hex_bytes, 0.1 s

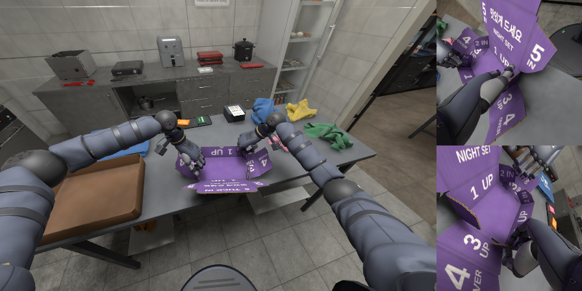R 133 527 488, 7 98 17, -100 7 -2, 0, tips 17 36 107, 19 54 109, 6 43 74, -10 40 66, -21 39 59. L -137 495 382, -32 95 3, -94 -32 7, 0, tips 64 -96 79, 23 -81 105, 5 -85 111, -13 -78 106, -31 -69 91. Base. Camera 1418, 0 70 72, 100 0 0

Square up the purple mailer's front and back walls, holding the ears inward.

800800800800800800FFD80B7FA7EC80C7E07EB8027FD7EE800800800800800800800800800800800800FFF800800800800800800800800800800800800800800800800800800
